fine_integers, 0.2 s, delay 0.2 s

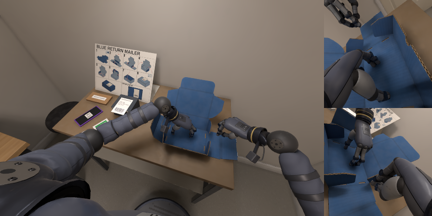R 495 -140 88, 20 24 -95, 55 77 32, 0, tips 14 46 119, 23 46 124, 4 45 122, -10 41 59, -22 41 54. L 483 24 17, 1 -1 -100, -19 98 -1, 74, tips 15 0 124, 23 -89 125, 6 -89 125, -10 -41 64, -21 -39 59. Base. Head 17 49. Camera 121 23 614, 63 20 -75, 30 -96 0
49461,-13997,8794,9225,28440,4529,0,1440,4626,11887,2332,4596,12419,393,4547,12247,-970,4140,5912,-2163,4097,5386,48274,2414,1652,-2990,31182,-124,7382,1501,-32,12422,2342,-8898,12532,610,-8929,12469,-974,-4080,6420,-2119,-3877,5856,0,0,0,3009,8517

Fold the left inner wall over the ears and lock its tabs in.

48379,-13612,9726,12442,28199,1805,0,1395,4354,11947,2407,4798,12491,446,4646,12382,-1012,4294,5558,-2180,4272,5033,48136,2795,-97,-2981,31285,-14,7118,1512,-411,12446,2354,-8964,12527,623,-8916,12531,-978,-4085,6416,-2092,-3875,5872,1,-1,-3,3002,8513
